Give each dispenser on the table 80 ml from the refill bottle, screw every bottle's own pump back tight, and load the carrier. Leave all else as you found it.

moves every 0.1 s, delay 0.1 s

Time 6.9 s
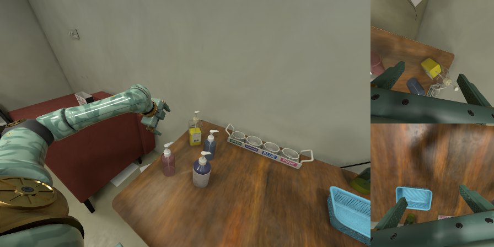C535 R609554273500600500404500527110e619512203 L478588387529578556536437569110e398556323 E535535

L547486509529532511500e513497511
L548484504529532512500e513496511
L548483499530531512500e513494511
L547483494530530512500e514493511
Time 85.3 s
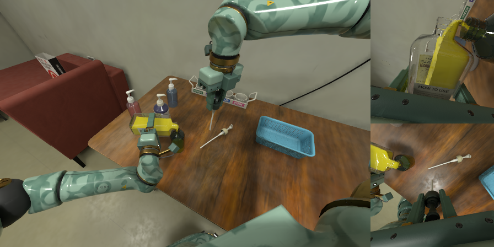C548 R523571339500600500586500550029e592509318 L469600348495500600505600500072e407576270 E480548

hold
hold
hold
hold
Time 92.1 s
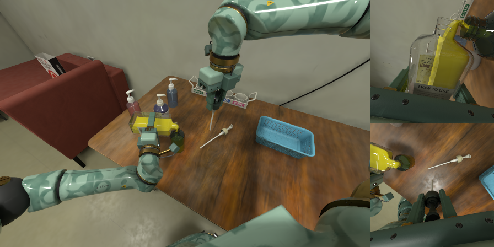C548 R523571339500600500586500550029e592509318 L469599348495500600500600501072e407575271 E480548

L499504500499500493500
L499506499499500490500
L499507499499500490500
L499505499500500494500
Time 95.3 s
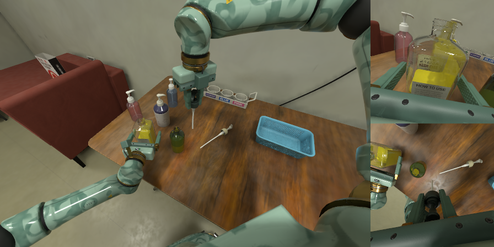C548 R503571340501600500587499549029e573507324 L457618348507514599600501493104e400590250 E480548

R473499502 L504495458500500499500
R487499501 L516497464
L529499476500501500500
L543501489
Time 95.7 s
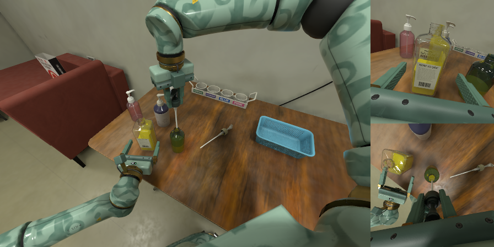C548 R490571342500600500588500548029e561508326 L461617332507514599600500493104e398594242 E480548

L551503497e537519515
L553504501
L550504501500501500500
L538502501
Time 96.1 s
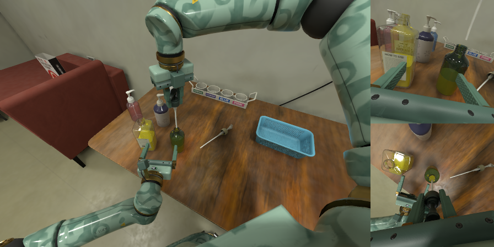C548 R490571341500600500588500548029e561508326 L479618330508514599600500492104e410600247 E480548

L525501500
L512501500
hold
hold
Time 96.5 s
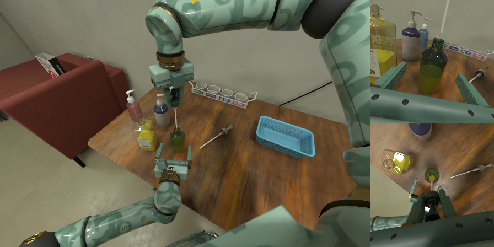C548 R490571341500600500588500548029e561507326 L491619331508514599600500492104e420603249 E480548

L500499499
L500499500
L501500504
L501501509
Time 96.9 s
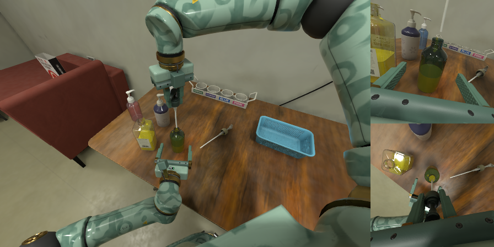C548 R490571341500600500588500548029e561508326 L491619331509514599600500491104e420603249 E480548

L502502516
L502503522500501499479
L503503526
L502503525
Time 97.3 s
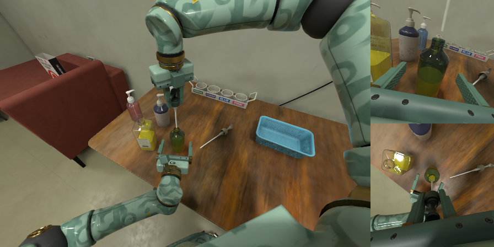C548 R490571341500600500588500548029e561507326 L491620337509514599600500491098e422602253 E480548

L502502519
L501501512
L501500506
hold
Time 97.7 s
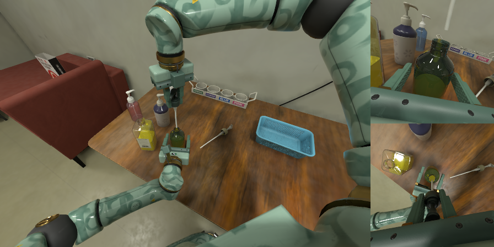C548 R490571341500600500588500548029e561507326 L492621346509514599600499491083e425599257 E480548

hold
L500500499500500501474
hold
hold
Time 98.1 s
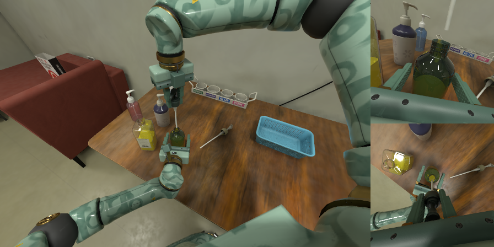C548 R490571341500600500588500548029e561507326 L492621346509514599600500491080e425599258 E480548

hold
hold
hold
hold
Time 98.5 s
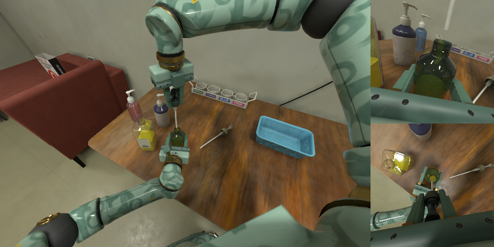C548 R490571341500600500588500548029e561508326 L492621346509514599600500491062e425599258 E480548

hold
hold
R499502500
R499507500
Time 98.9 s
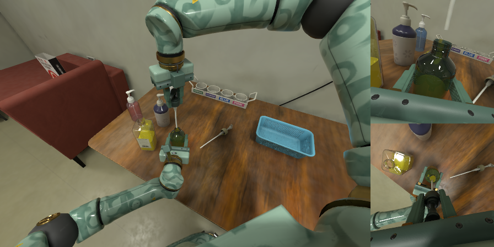C548 R490571341500600500588500548029e561508326 L492621346509514599600500491062e425599258 E480548

R499515499
R500523499 L500500499499500500500
R500532499501500500500
R500537499
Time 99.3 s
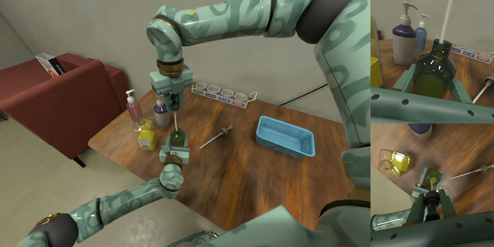C548 R490578342500600500588500548029e560513328 L492621346509514599600500491062e425599258 E480548

R500538499
R500534499
R500526499
R500517499
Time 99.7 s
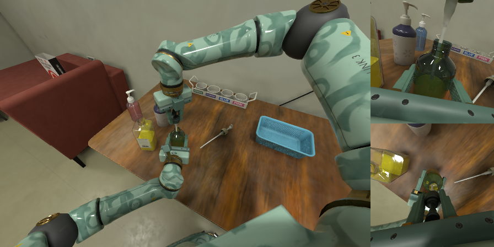C548 R490592342500600500588499548029e559519330 L492621346509514599600500491062e425599258 E480548

hold
R500502500
hold
hold
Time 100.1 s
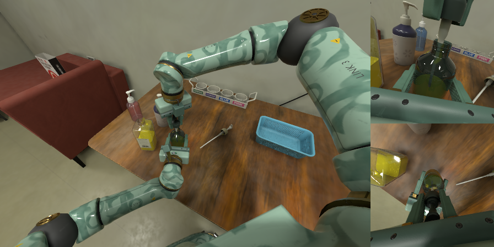C548 R490597342500600501588500548029e558522330 L492621346509514599600500491062e425599258 E480548

R500499499
hold
hold
R500501500499500500500
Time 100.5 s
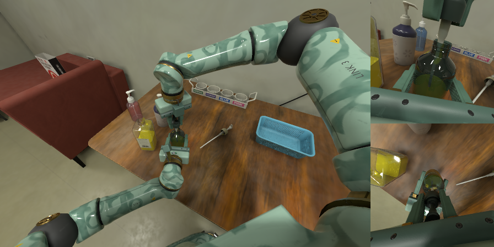C548 R490597342500600501588500548029e558521330 L492621346509514599600500491062e425599258 E480548

R500503500
R500504499
R500505499
R500505499
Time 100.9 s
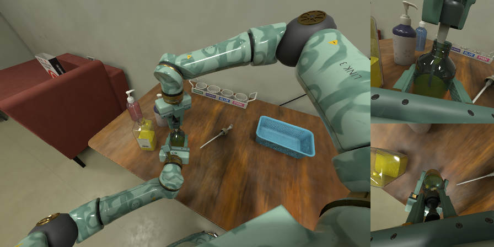C548 R490598342500600500588500548029e558522330 L492621346509514599600500491062e425599258 E480548

R500499500
R501499500
hold
hold
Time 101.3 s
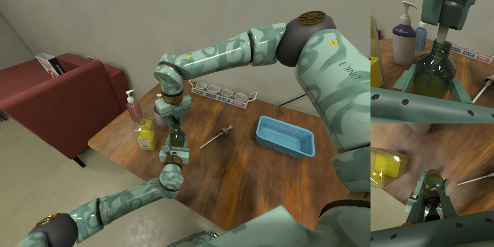C548 R490598342500600500588500548029e558522330 L492621346509515599600500491062e425599258 E480548

hold
hold
hold
R501500500
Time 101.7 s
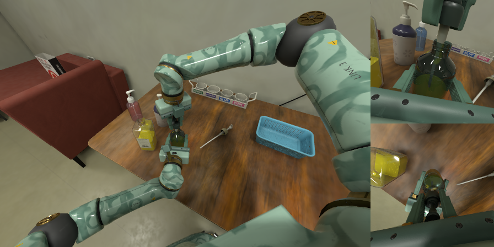C548 R490598342500600500588500548029e558522330 L492621346509514599600500491062e425599258 E480548

R502502500
hold
R500502498
R499501497
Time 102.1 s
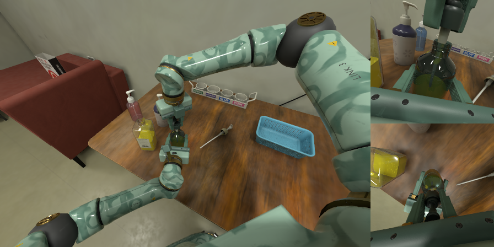C548 R490599342500600500588500548029e559523331 L492621346509514599600500491062e425599258 E480548

R498502498
R498502499
R498502500
R498502501
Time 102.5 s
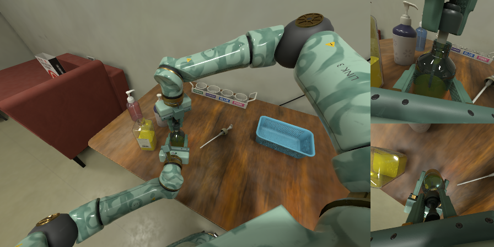C548 R489600341501600500588500548029e558523331 L492621346509514599600499491062e425599258 E480548

R499501502
R500501502
R501501501
R502501500
